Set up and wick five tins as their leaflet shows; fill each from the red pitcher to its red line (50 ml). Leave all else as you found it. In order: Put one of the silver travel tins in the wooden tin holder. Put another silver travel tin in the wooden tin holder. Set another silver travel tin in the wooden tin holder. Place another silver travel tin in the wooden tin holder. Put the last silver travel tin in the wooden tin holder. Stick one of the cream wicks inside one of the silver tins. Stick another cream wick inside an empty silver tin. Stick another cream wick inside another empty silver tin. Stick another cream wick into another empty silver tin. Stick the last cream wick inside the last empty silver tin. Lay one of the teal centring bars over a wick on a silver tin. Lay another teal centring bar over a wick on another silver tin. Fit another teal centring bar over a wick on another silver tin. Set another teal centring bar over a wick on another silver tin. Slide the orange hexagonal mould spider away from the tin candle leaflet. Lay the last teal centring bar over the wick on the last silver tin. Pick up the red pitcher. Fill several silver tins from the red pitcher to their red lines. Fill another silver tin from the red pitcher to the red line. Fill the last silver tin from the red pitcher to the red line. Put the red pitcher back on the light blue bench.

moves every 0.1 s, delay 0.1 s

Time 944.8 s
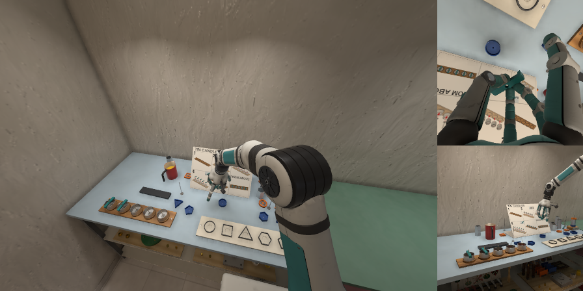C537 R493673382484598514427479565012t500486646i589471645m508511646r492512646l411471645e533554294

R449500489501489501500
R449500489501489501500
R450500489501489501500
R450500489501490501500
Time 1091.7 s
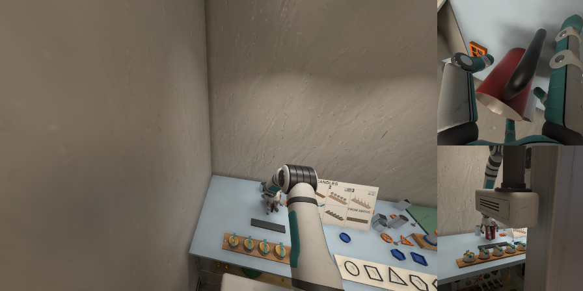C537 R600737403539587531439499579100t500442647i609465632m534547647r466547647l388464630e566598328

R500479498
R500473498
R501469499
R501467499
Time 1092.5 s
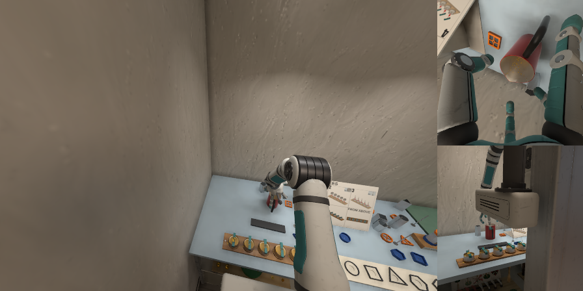C537 R600715403539587531438499579100t500442647i609465632m534547647r466547647l388464630e564582321

R501494499
hold
hold
R500492495
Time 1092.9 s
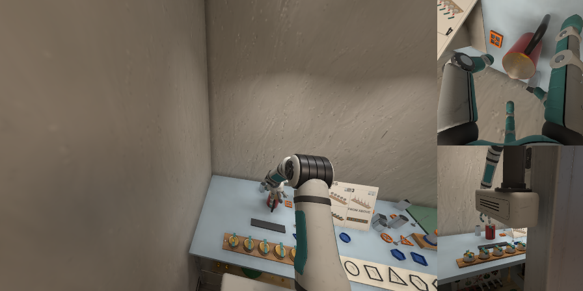C537 R600713403539587531438499579100t500442647i609465632m534547647r466547647l388464630e564580320

R499485491
R499477487
R498472485
R498469484
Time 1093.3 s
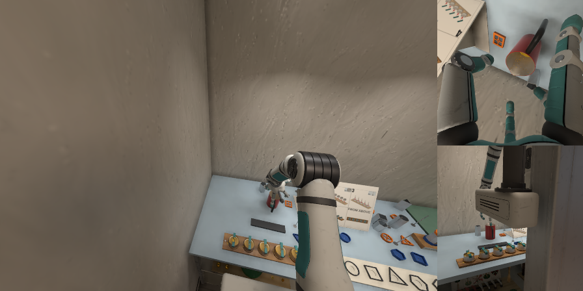C537 R599707400539587531438499579100t500442647i609465632m534547647r466547647l388464630e564574316

R498471484
R498476486
R499481489
R499488493
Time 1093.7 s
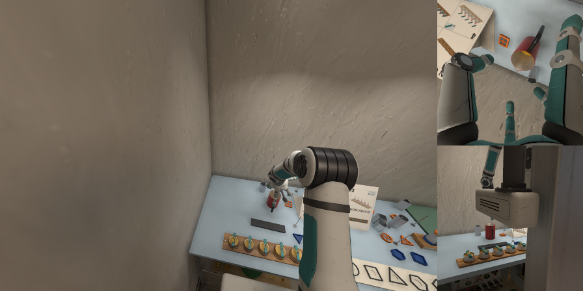C537 R598695394539587532438499579100t500442647i609465632m534547647r466547647l388464630e562564308

R500493496
hold
hold
R501499498
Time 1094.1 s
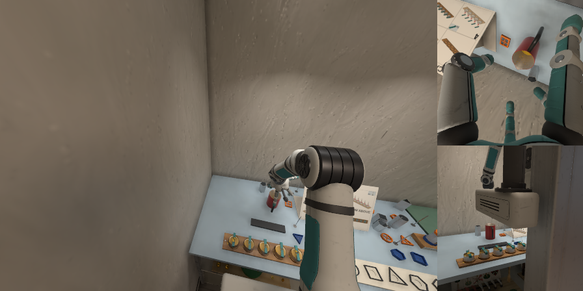C537 R598692393539587531439499579100t500442647i609465632m534547647r466547647l388464630e562562306

hold
hold
hold
hold
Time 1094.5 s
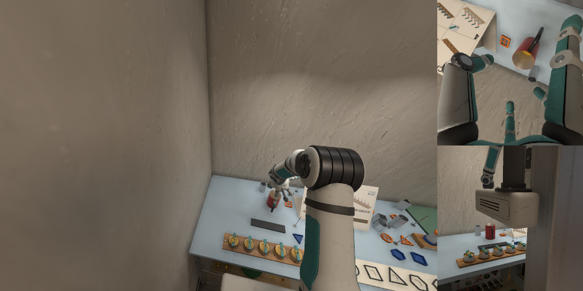C537 R598692393539587531438499579100t500442647i609465632m534547647r466547647l388464630e561561305

hold
hold
hold
hold
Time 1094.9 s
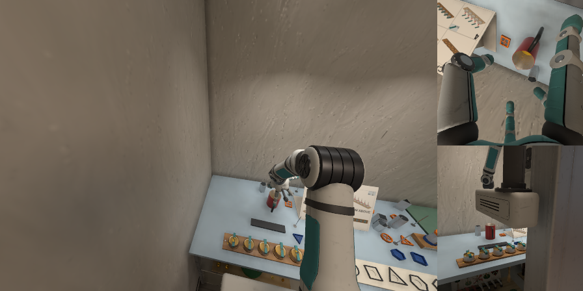C537 R598692393539587531439499579100t500442647i609465632m534547647r466547647l388464630e561561305

hold
hold
hold
hold
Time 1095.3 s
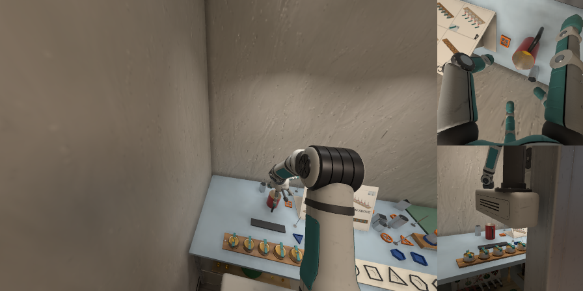C537 R598692393539587531438499579100t500442647i609465632m534547647r466547647l388464630e561561305

hold
hold
hold
hold
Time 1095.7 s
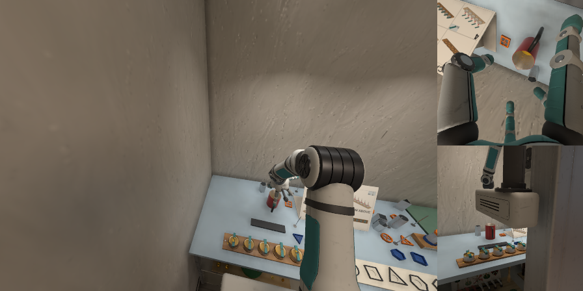C537 R598692393539587531438499579100t500442647i609465632m534547647r466547647l388464630e561561305

done
